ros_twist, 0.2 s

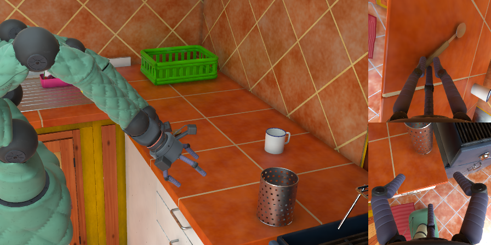R 511 -259 1129, 69 -14 -71, 17 -92 35, 102. L 619 288 944, 45 46 -77, 53 56 64, 19. Camera -16 -1390 1857, 36 84 -41, 92 -38 3

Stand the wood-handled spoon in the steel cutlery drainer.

right_twist: {linear: {x: -0.002, y: 0.000, z: 0.001}, angular: {x: 0.00, y: 0.00, z: 0.00}}
right_gripper: {position: 0.102}
left_twist: {linear: {x: 0.009, y: -0.041, z: 0.150}, angular: {x: -0.29, y: -0.19, z: 0.13}}
left_gripper: {position: 0.000}
